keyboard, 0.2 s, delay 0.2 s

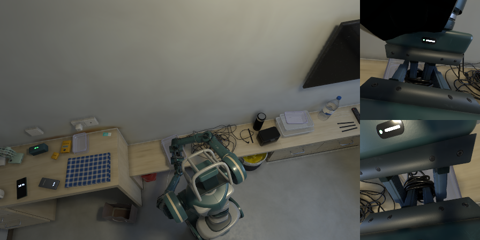R -158 1914 786, -2 100 0, -99 -2 -13, 14. L -159 1879 798, -11 12 99, 99 10 9, 54. Base. Camera 1998, -6 86 50, 100 7 0

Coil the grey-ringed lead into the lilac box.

R> x6 L> z34
